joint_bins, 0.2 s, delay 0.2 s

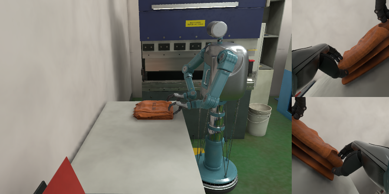R joints 44 33 -121 96 -49 -92 130, 392 -173 63, 69 -1 -72, 72 -1 69, 44, tips 15 17 124, 21 76 125, 4 76 125. L joints 25 16 -93 84 -60 -80 110, 396 30 63, 69 -2 -73, -73 1 -69, 41, tips 15 -20 125, 21 -76 125, 4 -76 125. Torso joints 435. Base. Camera 558 1710 811, 3 -94 -34, -100 -2 -3

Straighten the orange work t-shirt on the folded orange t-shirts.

140 136 125 152 140 127 117 116 128 128 128 128 128 128 128 128 128 130 135 133 152 142 125 110 116 128 128 128 128 128 128 128 128 128 128 128 128 128
